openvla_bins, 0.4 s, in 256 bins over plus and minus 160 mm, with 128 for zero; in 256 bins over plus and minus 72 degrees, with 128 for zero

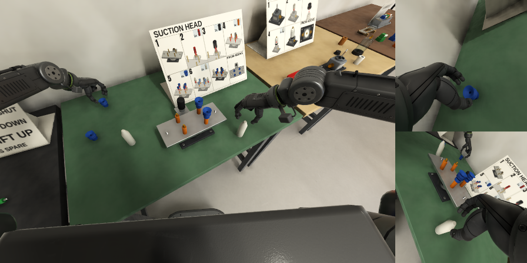R 169 -46 515, 0 54 84, -85 -45 29, 38, tips 13 14 104, 20 65 105, 5 65 105, -9 34 55, -18 33 50. L -428 -152 645, 0 55 84, -29 80 -52, 41, tips 12 -12 104, 20 -66 105, 5 -66 105, -9 -34 56, -18 -33 50. Base. Camera 510, 0 -55 -84

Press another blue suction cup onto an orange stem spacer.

128 128 128 128 128 128 120 128 128 128 128 128 128 128 128 128 128 128 128 128 128 128 128 131 133 128 128 128 130 128 128 128 128 128 128 128 128 128 128 128 128 128 128 128 128 128 128
